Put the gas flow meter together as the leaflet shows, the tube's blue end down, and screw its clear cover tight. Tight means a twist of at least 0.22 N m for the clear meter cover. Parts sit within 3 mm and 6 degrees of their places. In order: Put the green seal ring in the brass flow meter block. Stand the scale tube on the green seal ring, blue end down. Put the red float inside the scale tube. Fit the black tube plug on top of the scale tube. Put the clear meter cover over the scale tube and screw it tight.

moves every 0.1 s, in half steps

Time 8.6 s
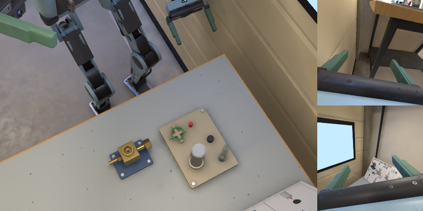C568 R469604324593508465469469410110e395663306 L521763415536530412407503463110e466707520

hold
R500508498501500502500
R503522497505502505500
R504542491508506508500
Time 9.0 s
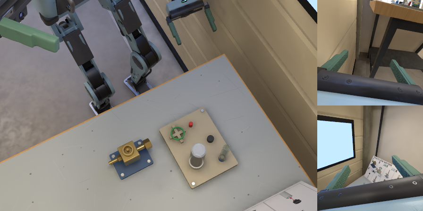C568 R469607323593511464469471410110e394663306 L521763415536530412407503463110e466707520

R507562487513508514500
R508582484520512519500
R509600482526516527500
R509612480530518535500
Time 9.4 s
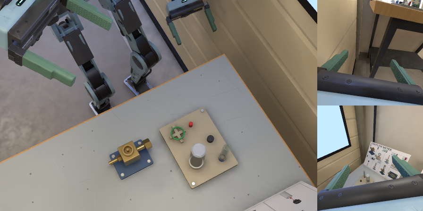C568 R471626320585532459464480409110e392668307 L521763415536530412407503463110e466707520

R509616480534520537500e479488503
R509616480535522540500e465470499
R505616481537524540500e473466499
R504616483538522538500e488476499
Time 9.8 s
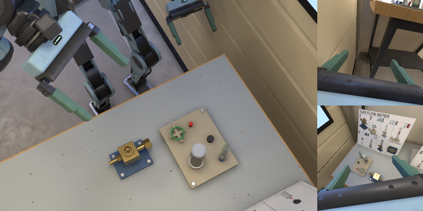C568 R473651316564565460453492412110e387664307 L521763415536530412407503463110e466707520

R506614483536522538500e500486498
R506604485531518533500e504490499
R505590487524514527500e508502500
R502578490519512521500e513516499
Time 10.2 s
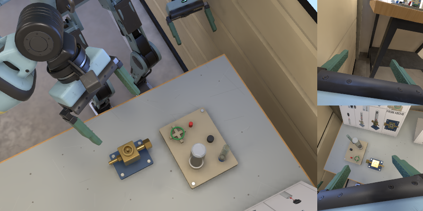C568 R474673313543585469443499418110e387663307 L521763415536530412407503463110e466707519

R504560493514510516500
R503542495510506511500
R503528497505502505500
R500516498503502503500
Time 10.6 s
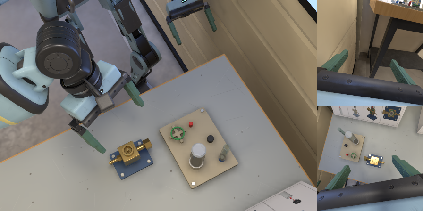C568 R475681312535590473440500420110e389666307 L521763415536530412407503463110e466707520

R500506498
hold
hold
R501500502500498500460
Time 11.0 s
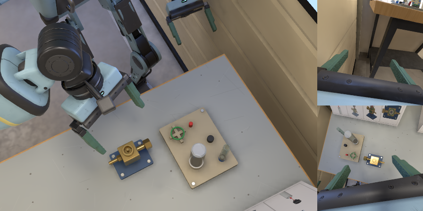C568 R475681311535590474440500420109e390666307 L521763415536530412407503463110e466707520

R511504505500500500460
R523508508500500500460
R536524513500500500460
R547540516503502503465
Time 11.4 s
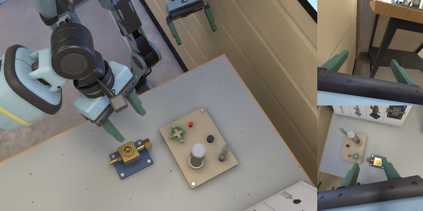C568 R480685314535590474440500420052e394668307 L521763415536530412407503463110e466707520

R554554522511506513500e564508500
R556562524519508521500e574492500
R551562525522510526500e574482500
R546562524524512529500e575490507
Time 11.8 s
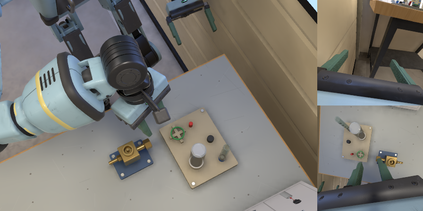C568 R492698319518597486435501424038e409667307 L521763415537530412407503463110e466707520

R542560523524512527500e573494512
R542566523522510526500e568498515
R536572520516506518500e556512516
R531572514510504511500
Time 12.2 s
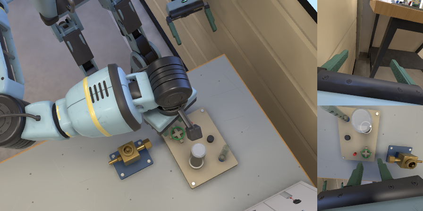C568 R500713323501600500430500429038e424668310 L521763415537530412407503463110e466707520

R522564510
R513554505
R508536502
R502524500
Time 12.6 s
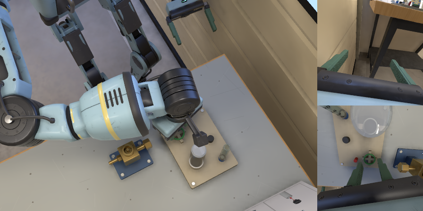C568 R503723324500600501430500429038e427673312 L521763415537530412407503463110e466707520

R500512500
hold
R500500500
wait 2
R502506500
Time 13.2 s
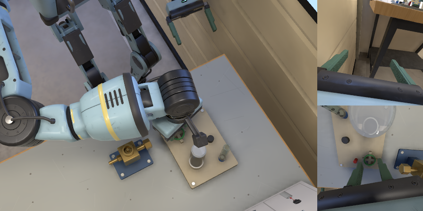C568 R503724324500600501430500429038e427674312 L521763415536530412407503463110e466707520

R502514500502500500500
R502520500
R502520499
R500518498
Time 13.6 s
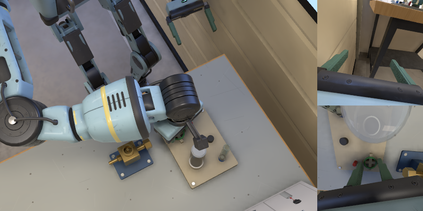C568 R504729324500600501430501429038e428676313 L521763415536530412407503463110e466707520

R500512500
hold
R500502500
R500502500500500500462
hold
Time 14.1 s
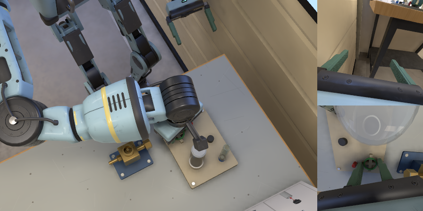C568 R503729324500600501430501429035e427676313 L521763415536530412407503463110e466707520

hold
hold
hold
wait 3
R500492500
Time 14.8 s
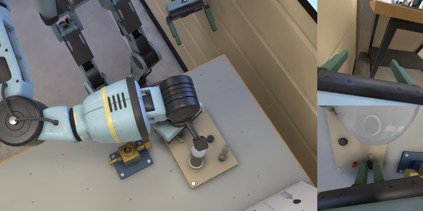C568 R503729324500600501430501429015e428676313 L521763415536530412407503463110e466707520

R496480499
R489462493
R477452486
R460442478
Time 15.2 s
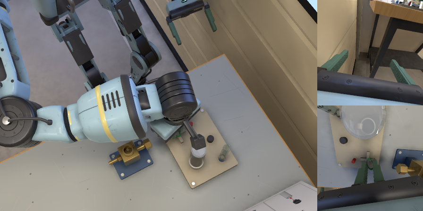C568 R501722323500600501430501429015e425673311 L521763415536530412407503463110e466707520

R444440469
R431442462
R425448460
R429460463
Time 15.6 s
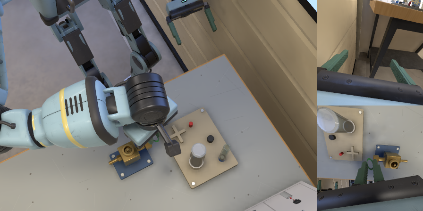C568 R487710315501600501430501429015e412667307 L521763415536530412407503463110e466707520

R437472465
R450492471
R464510480
R480518491
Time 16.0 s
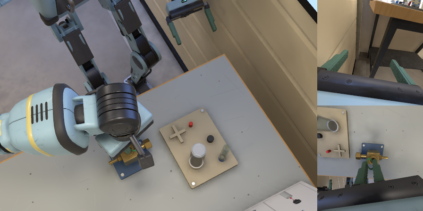C568 R475708309500600501430501429015e399666306 L521763415536530412407503463110e466707520

R493518496
hold
R500504500
hold
hold
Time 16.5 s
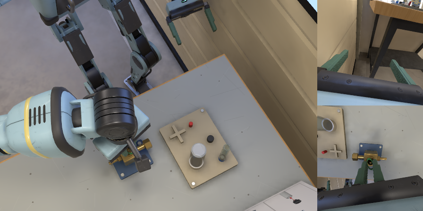C568 R475710309500600501430501429015e399667306 L521763415536530412407503463110e466707520

R500506500
R498510500
R498510500
R500508500
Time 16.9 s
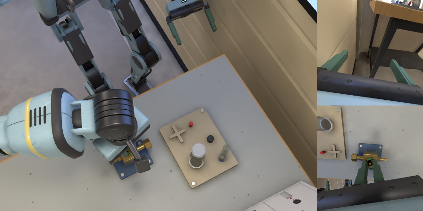C568 R475711309500600501430501429015e399668307 L521763415536530412407503463110e466707520

hold
R502504500
hold
hold
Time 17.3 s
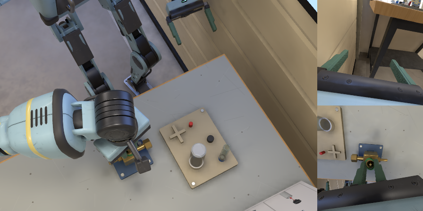C568 R475712309500600501430501429022e399668307 L521763415536530412407503463110e466707520

hold
hold
hold
hold
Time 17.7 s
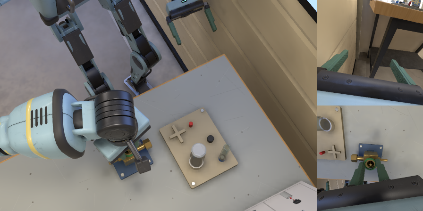C568 R475712309500600501430501429031e399668307 L521763415536530412407503463110e466707520

R498500500
hold
hold
R500502500
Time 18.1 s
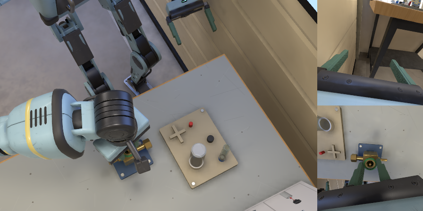C568 R475712309500600501430501429032e399668307 L521763415536530412407503463110e466707520

R500504500
R500506500
R500508500
R500510500
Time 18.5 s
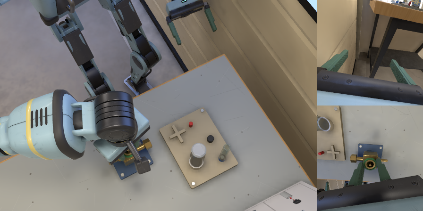C568 R475714309500600501430501429033e399669307 L521763415536530412407503463110e466707520

R500510500
R500508500
hold
R500502500
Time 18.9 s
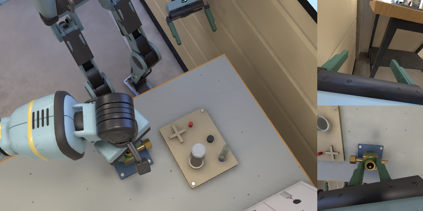C568 R475715309500600501430501429033e398669307 L521763415536530412407503463110e466707520

R500502500
hold
hold
R500500500500502500511
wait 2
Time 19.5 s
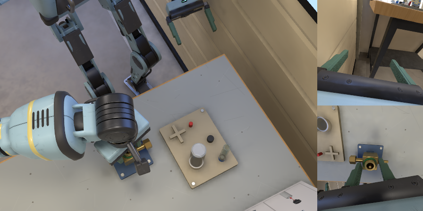C568 R475715309500600501429501430044e398669307 L521763415536530412407503463110e466707520

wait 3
R500488500
R502474500500500500488
R511460499499500498500
R525454498495502497500
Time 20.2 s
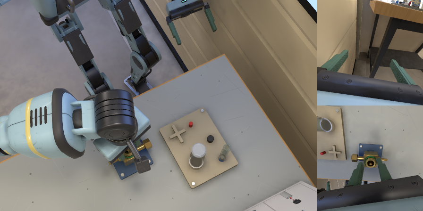C568 R476711309501600501429501430032e399668307 L521763415536530412407503463110e466707520

R552456497490504491500
R577462497486506488500
R594468497483508485500
R600472496481510485500e577478507
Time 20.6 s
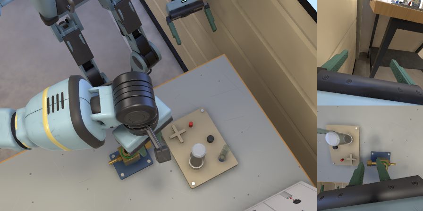C568 R491702308508599491426500433032e411664307 L521763415537530412407503463110e466707520

R602478497480510482500
R602480497480510482500
R600484496480510482500
R596490495481508485500
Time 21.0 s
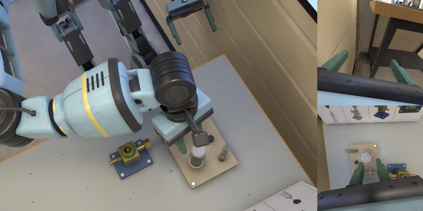C568 R512698307518595476421500439032e428661310 L521763415537530412407503463110e466707520

R585498497485506486500
R575504498486506488500
R556514498490504491500
R537520499493502494500
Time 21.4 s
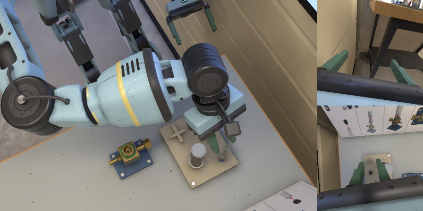C568 R528699307524591466419500442032e440660315 L521763415537530412407503463110e466707520

R519524499
R508518500499500498500
R502510500
hold
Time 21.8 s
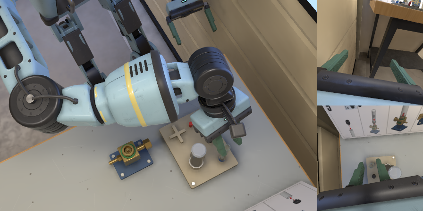C568 R531702307526590465418501442032e441662316 L521763415536530412407503463110e466707520

hold
hold
R502510499
R505522497
R504532499498500500500
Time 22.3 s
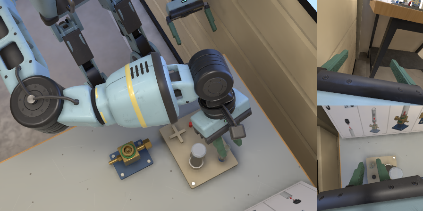C568 R531705307525590465418501442032e441663316 L521763415536530412407503463110e466707520

R502538499
R500538500
R500534500
R500524500
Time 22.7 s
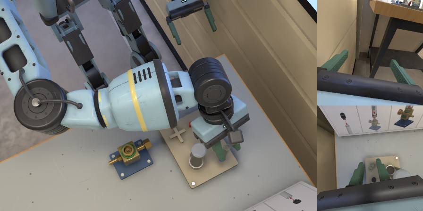C568 R531712306526590464418500442032e441667317 L521763415536530412407503463110e466707520

R500516500
R500508500
hold
hold
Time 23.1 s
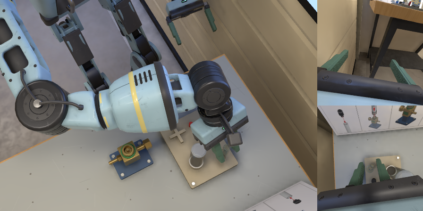C568 R531715306526590464418500442032e441669317 L521763415536530412407503463110e466707520

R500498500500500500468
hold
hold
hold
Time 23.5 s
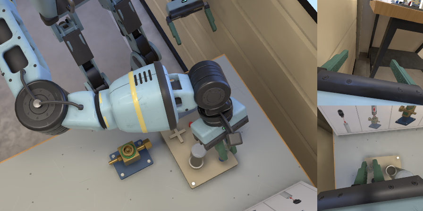C568 R531714306526590464418500442015e441668317 L521763415536530412407503463110e466707520

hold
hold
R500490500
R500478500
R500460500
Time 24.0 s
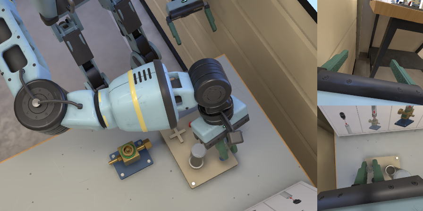C568 R531711306526590464418500442015e441667317 L521763415536530412407503463110e466707520

R500444500
R500424500
R498412500
R490404499
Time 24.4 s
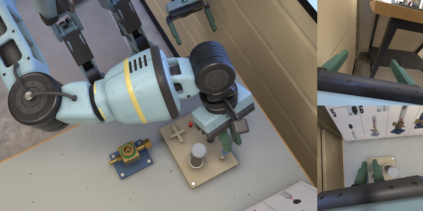C568 R531695306526590464418501442015e442660316 L521763415536530412407503463110e466707520

R475404500
R446424501
R418450500
R401478500
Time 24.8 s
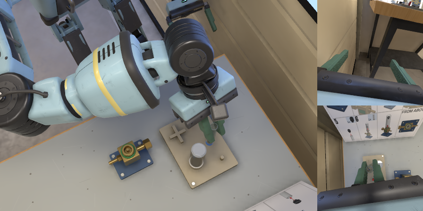C568 R518680306526589464418501442015e434653312 L521763415536530412407503463110e466707520

R395494500
R392510502
R392518502e400512479
R396522503
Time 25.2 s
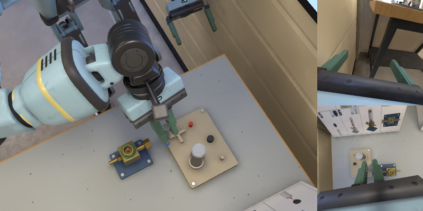C568 R496681307526589463418501442015e414655306 L521763415536530412407503463110e466707520

R401524502
R411528502
R423528501502500500500
R450534502
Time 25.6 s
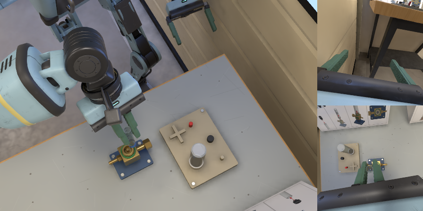C568 R478687307526589464418501442015e394658306 L521763415536530412407503463110e466707520

R473538501
R492534500
R498524500
hold
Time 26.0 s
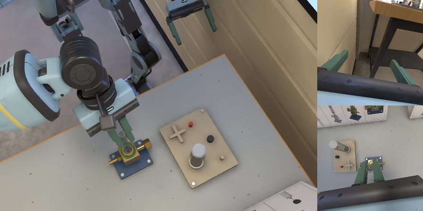C568 R476693307526590464418501442015e390661306 L521763415536530412407503463110e466707520

hold
hold
R500506498
R501512496
R500512498
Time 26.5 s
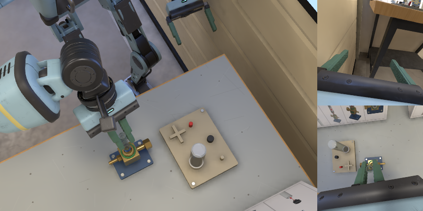C568 R476694307526590464418501442015e389662306 L521763415536530412407503463110e466707520

R500510500
R500510500
R500510500
R500510500
